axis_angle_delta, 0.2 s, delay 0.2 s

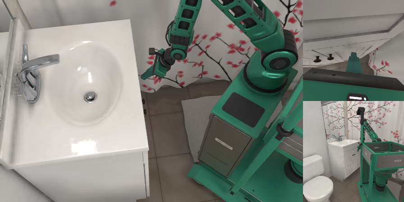R 726 164 658, 50 25 -83, 45 -89 0, 0. Camera 191 806 1821, 31 -41 -86, -80 -60 0

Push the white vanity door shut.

position: -1.5 -3.4 5.5; rotation: -0.38 0.92 0.01 4.2; gripper: 4.0
